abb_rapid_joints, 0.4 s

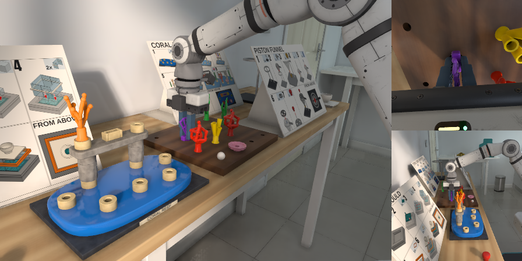R joints 6 30 83 0 66 83, 647 -60 885, 1 0 -100, -100 -2 -1, 13. Torso joints 326. Base. Camera 164 491 1161, 60 -73 -34, -77 -64 4
MoveAbsJ [5.8,30.3,83.4,-0.1,66.0,83.0], vmax, fine, tool0;
g_MoveTo 12.9;
Set_torso [325.7];
Set_base [0.0,0.0,0.0];

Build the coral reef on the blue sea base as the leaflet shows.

MoveAbsJ [5.5,28.7,80.3,-0.1,70.7,83.3], vmax, fine, tool0;
g_MoveTo 0.0;
Set_base [-0.1,0.0,0.0];
